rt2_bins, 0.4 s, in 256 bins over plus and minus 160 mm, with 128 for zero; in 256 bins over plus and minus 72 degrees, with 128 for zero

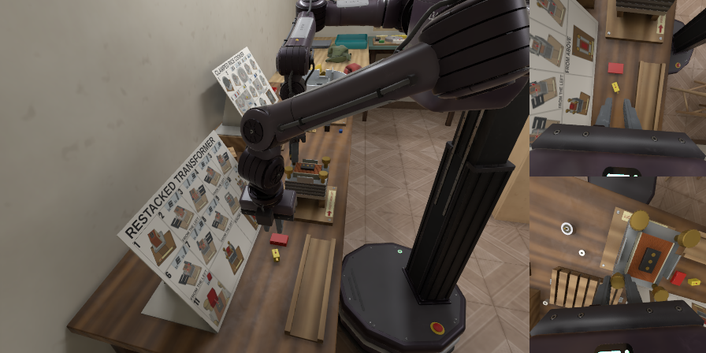R 448 -19 151, 0 0 -100, -12 99 0, 24. L 520 278 142, -7 -25 -96, -96 27 0, 20. Base. Camera 514 775 629, 3 -82 -57, -100 0 -6

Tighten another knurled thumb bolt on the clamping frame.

0 128 128 128 128 128 128 177 128 128 128 128 128 128 209 128 128 128
